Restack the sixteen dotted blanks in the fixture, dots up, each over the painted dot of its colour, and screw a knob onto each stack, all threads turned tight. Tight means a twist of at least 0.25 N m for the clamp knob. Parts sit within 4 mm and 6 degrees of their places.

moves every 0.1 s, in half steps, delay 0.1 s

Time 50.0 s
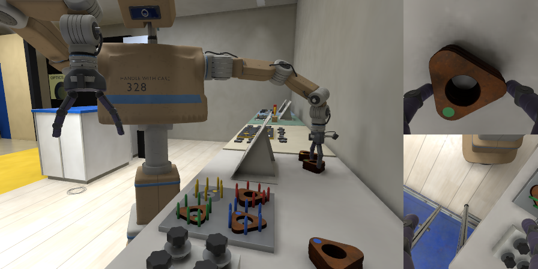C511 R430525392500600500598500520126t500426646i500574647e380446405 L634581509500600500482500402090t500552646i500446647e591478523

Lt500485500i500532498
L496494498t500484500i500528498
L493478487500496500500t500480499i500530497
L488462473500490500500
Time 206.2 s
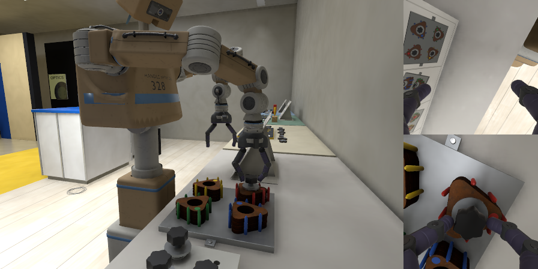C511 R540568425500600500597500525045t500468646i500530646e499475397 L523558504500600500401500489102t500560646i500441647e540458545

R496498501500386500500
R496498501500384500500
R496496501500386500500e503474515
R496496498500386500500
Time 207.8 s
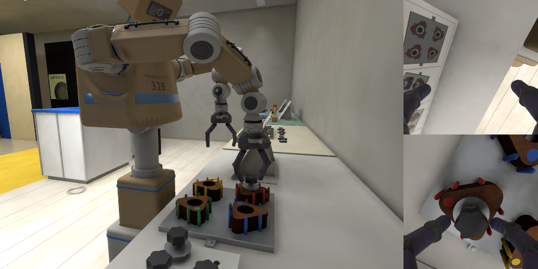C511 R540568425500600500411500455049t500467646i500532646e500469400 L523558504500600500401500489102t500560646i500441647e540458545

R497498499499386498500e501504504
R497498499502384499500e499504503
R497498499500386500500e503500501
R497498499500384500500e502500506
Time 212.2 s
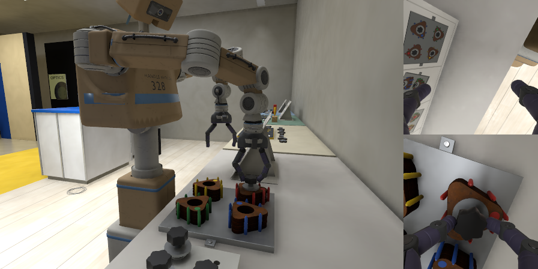C511 R540568425500600500600500504037t500472646i500526646e499477397 L523558504500600500401500489102t500560646i500441647e540458545

R497496499500392500500t500494500i500506500
R497496499502384499500t500496500
R496498501502386499500t500499500e501474509
R494498499500384500500
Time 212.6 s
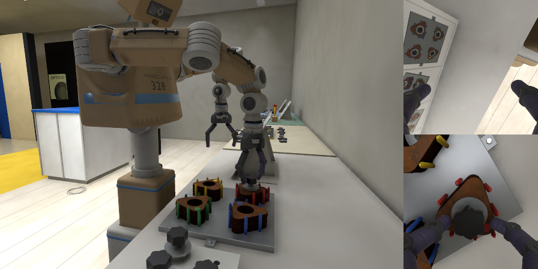C511 R540569425500600500568500573049t500467646i500532646e499472398 L523558504500600500401500489102t500560646i500441647e540458545

R494496499500386500500
R497496499500386500500
R497498499500386500500e502494511
R497498499500388500500e502508503
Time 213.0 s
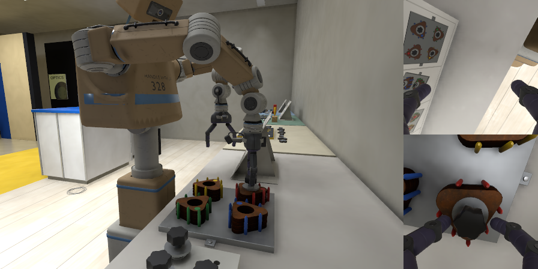C511 R540569425500600500491500600049t500467646i500532646e500468400 L523558504500600500401500489102t500560646i500441647e540458545

R496496498500386500500
R496498501500384500500e502506503
R496498501500386500500
R496498498500386500500e501506504
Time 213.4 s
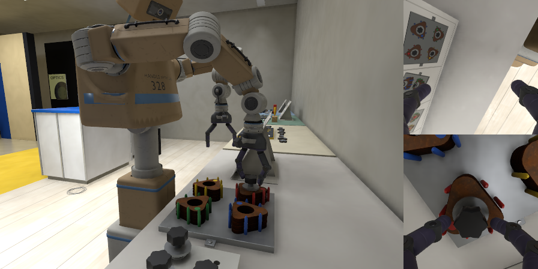C511 R540569425499600500420500560049t500467646i500532646e500469401 L523558504500600500401500489102t500560646i500441647e540458545

R497496499501386497500e498506501
R497496499501386497500e499506498
R497496499500386500500
R497496499500386500500e502502503
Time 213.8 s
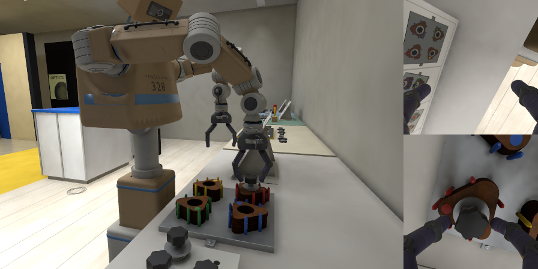C511 R540568425500600500402500482049t500467646i500532646e500468401 L523558504500600500401500489102t500560646i500441647e540458545

R497498499500384500500e503506501
R496498498500386500500e501506502
R496498501500382500500e502500503
R497498499500386500500e503504501
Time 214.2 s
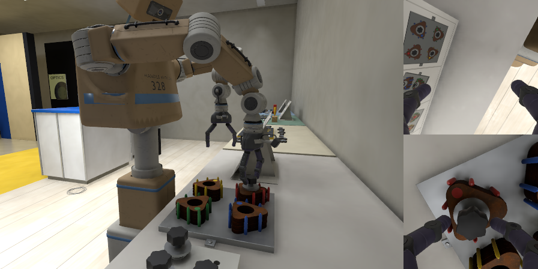C511 R540568425500600500448500414049t500467646i500532646e500468400 L523558504500600500401500489102t500560646i500441647e540458545

R497498499500386500500e502502503
R496498498502384499500e499498503
R497496499502386499500t500506500i500495500
R497496499500386500500t500512500i500489500
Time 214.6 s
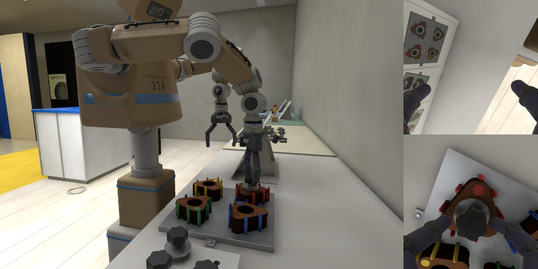C511 R540569425500600500528500404049t500467646i500532646e500467401 L523558504500600500401500489102t500560646i500441647e540458545

R497496499500392500500t500512500i500489500
R497498499500432500500t500504500
R495498496t500505498i500493498
R495498496502496499500t500514494i500480492
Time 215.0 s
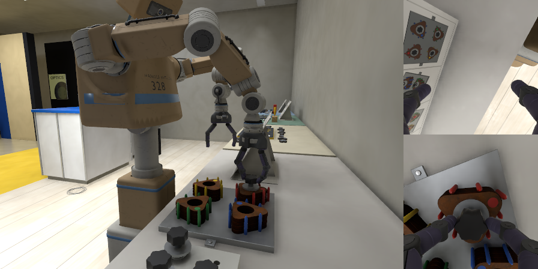C511 R540568425500600500579500439035t500474647i500526647e500464404 L523558504500600499401500489102t500560646i500441647e540458545

Rt500523490i500469486
hold
R496496498500510500500t500524491i500468486
R495496496498548501500t500523491
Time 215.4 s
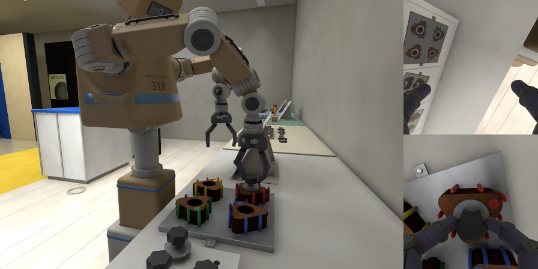C511 R540569425500600501579500439032t500476645i500524646e499464403 L523558504500600500401500489102t500560646i500441647e540458545

R495496496498590501500
R495496496500610500500
R495496496500616500500
R493496497500618500500
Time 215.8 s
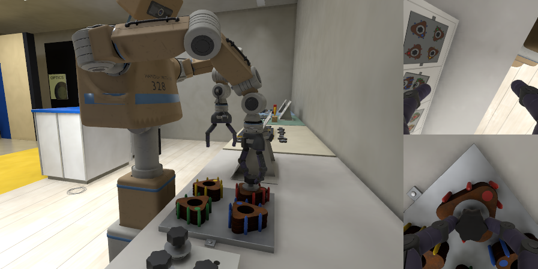C511 R540569425500600500529500404031t500476645i500524646e500468400 L523558504500600499401500489102t500560646i500441647e540458545

R494496499500618500500
R493496500500618500500
R494496502500618500500
R494496502501618502500
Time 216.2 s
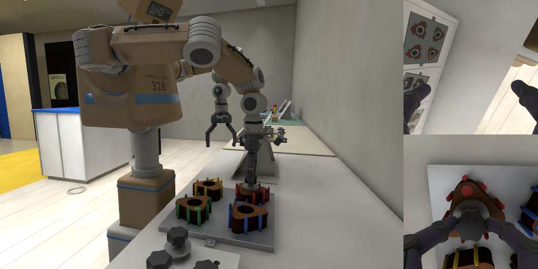C511 R540569424501600500448500415031t500476645i500524646e499473398 L523558504500600500401500489102t500560646i500441647e540458545

R494496502501618502500
R495496503500618500500e501516504
R495496503500616500500e502506506
R496496505500616500500e501504509
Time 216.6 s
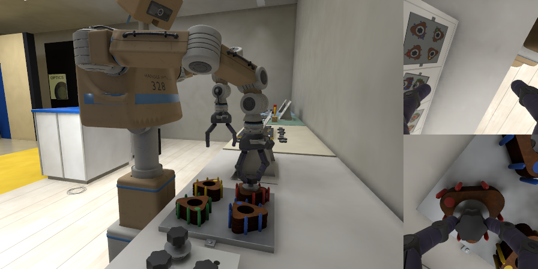C511 R540569424500600499402500482031t500476645i500525646e499477397 L523558503500600500401500489102t500560646i500441647e540458545

R496496505500618500500e501502509
R497496507502618499500
R499496506502616499500e501502504
R501496504502618499500e502498506
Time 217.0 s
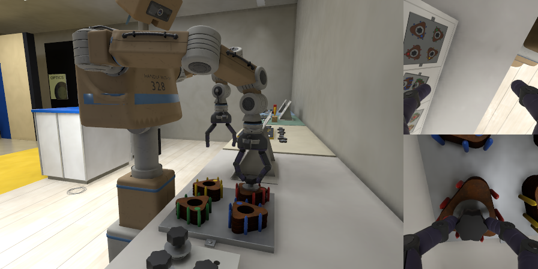C511 R540569424500600500421500561031t500476645i500524646e499477397 L523558503500600500401500489102t500560646i500441647e540458545

R502496506500616500500e500500512
R501496504500616500500e501502509
R502496503502616499500e502500503
R502496503502616499500e502498503
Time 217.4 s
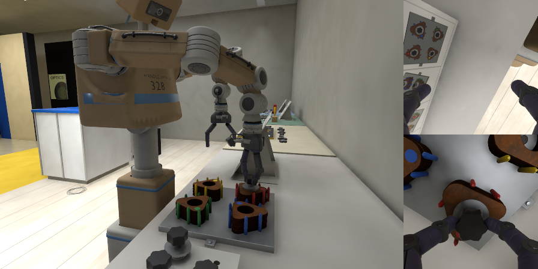C511 R539569424499600500492500600031t500476645i500524646e499477397 L523558504500600500401500489102t500560646i500441647e540458545

R504496502500618500500
R503496501499620498500e501504504
R503496501499616498500e501496504
R503496498501618497500e503494501
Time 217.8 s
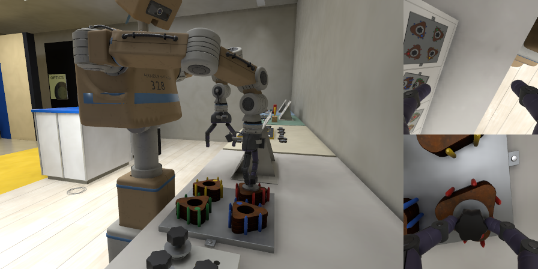C511 R539569425499600500568501573031t500476645i500524646e499477398 L523558504500600500401500489102t500560646i500441647e540458545

R503496498501616497500t500517494i500475491
R502496496500604500500t500506498i500491498e501504504
R499496496500584500500t500499500i500501500
R499496496499520498500t500497500i500503500
